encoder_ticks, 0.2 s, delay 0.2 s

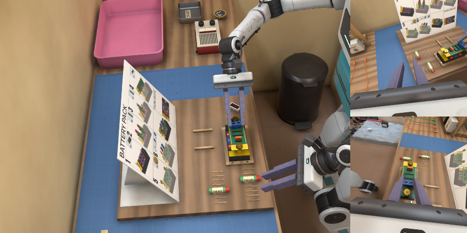R joints 66 27 -73 88 -83 59 -41, 489 54 119, -2 70 -71, 100 2 -1, 33. L joints 69 104 -78 140 -123 39 40, 434 346 193, 73 -16 -67, -21 -98 0, 30. Torso joints 348. Base. Camera 606 1026 1266, 6 -66 -75, -100 1 -9
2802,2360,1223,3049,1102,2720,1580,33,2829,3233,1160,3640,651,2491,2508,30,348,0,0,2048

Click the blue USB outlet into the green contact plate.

2809,2360,1223,3053,1101,2726,1591,23,2830,3234,1161,3640,653,2492,2507,30,348,0,0,2048
